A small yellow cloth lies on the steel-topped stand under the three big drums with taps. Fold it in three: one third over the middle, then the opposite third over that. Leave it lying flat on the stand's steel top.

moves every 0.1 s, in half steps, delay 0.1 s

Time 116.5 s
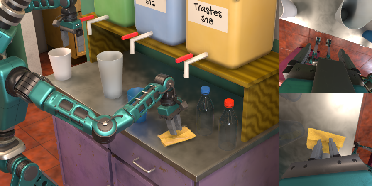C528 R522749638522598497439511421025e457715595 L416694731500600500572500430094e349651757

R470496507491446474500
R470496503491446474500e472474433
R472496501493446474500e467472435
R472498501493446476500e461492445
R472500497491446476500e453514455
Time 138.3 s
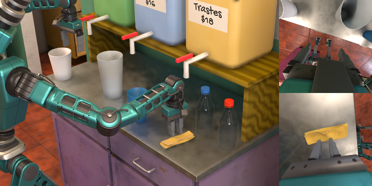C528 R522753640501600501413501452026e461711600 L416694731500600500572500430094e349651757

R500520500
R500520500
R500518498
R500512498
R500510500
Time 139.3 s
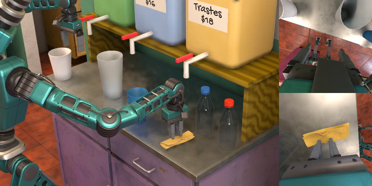C528 R522754640501600501412502452026e460711599 L416694731500600500572500430094e349651757

R498484500
hold
hold
hold
R504502498500498500493
R506504496498498502485
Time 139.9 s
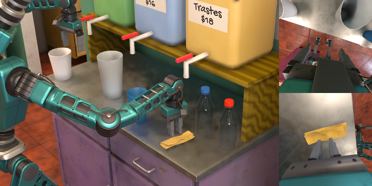C528 R521752639502600501413502452026e460710598 L416694731500600500572500430094e349651757

R508508494498496502500
R508510492498496502500
R510510486
R510512482500498500500
R508514482
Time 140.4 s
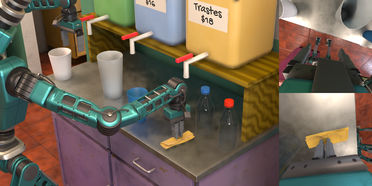C528 R524754637500600500414500449011e461710600 L416694731500600500572500430094e349651757

R506514484
R506514490
R502514496500500500497
R500510500
hold
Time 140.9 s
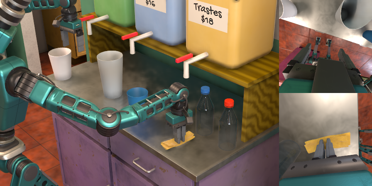C528 R525758634500600500414501449006e460711600 L416694731500600500572500430094e349651757

R500504500500500502504
R500500500
R500486500
R498472496500500498508
R500468480
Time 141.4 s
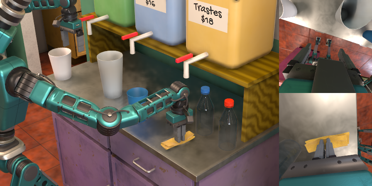C528 R525756634500600500414500449014e461710600 L417694731500600500572500430094e349651757

R501474464502500498507
R501482458502500496500
R501486462502500496500
R501492478
hold
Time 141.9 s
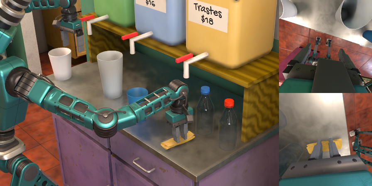C528 R525750625503600502414504449024e459706591 L416694731500600500572500430094e349651757

hold
R492498492500500498505
R482494486502500496519
R469488475504500492500e472464429
R457486467506498490532e462408405
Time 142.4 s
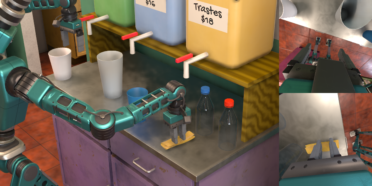C528 R523749622505600503414506449031e457705587 L416694731500600500572500430094e349651757

R455484469506496490500
R457484477506498492500e467332455
R456484479506498494521
R453482465508500492500
R447482457508498490522
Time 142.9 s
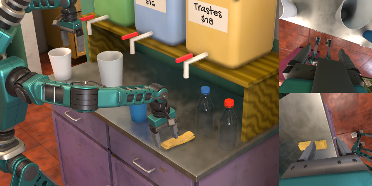C528 R510745614514599508417516447072e447670570 L416694732500600500572500430094e349651757

R445480457508498490500
R447482463506500490511
R461488473504500492500
R476494483504498496500
R490498492
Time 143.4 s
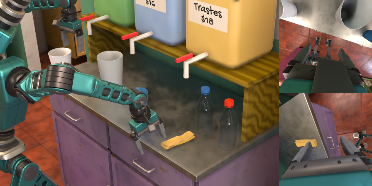C528 R497740605523596515419527448094e431650565 L416694731500600500572500430094e349651757

R498500498500500500500
R500500500
hold
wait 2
R502498500
hold
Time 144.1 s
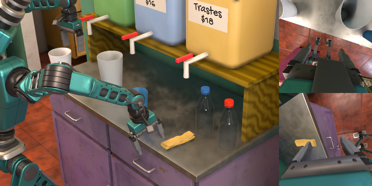C528 R497740604523596515419528448094e429650564 L416694731500600500572500430094e349651757

hold
hold
hold
hold
hold
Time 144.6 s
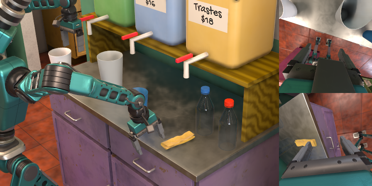C528 R497740604523596515419528448094e429650564 L416694731500600500572500430094e349651757

hold
hold
hold
hold
hold
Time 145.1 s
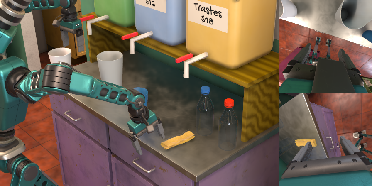C528 R497740604523596515419528448094e429650564 L416694731500600500572500430094e349651757

done
